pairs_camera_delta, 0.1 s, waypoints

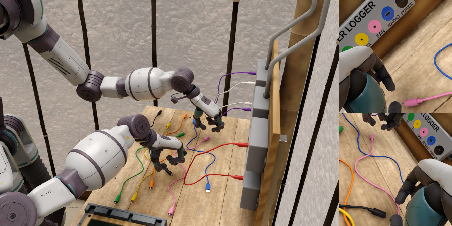R 4 201 1256, 10 88 46, 92 -27 30, 11, tips 24 36 133, 26 80 135, 9 54 93. L 171 73 1466, 10 81 58, -91 -16 38, 12, tips 24 -35 133, 26 -81 135, 9 -55 93. Base. Camera 872, 0 -85 -52

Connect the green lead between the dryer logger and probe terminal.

R: position x=-24 y=+7 z=-19 rotation rx=-0.9 ry=+4.1 rz=+2.5 grip=+1 thumb thumb_x=+1 thumb_y=-1 thumb_z=+0 index index_x=+0 index_y=+0 index_z=+0 middle middle_x=+0 middle_y=+0 middle_z=+0 | L: position x=-6 y=-20 z=-17 grip=+1 thumb thumb_x=+0 thumb_y=+0 thumb_z=+0 index index_x=+0 index_y=+0 index_z=+0 middle middle_x=+0 middle_y=+0 middle_z=+0 | base forward=+0 left=+0 turn_left=+0.0
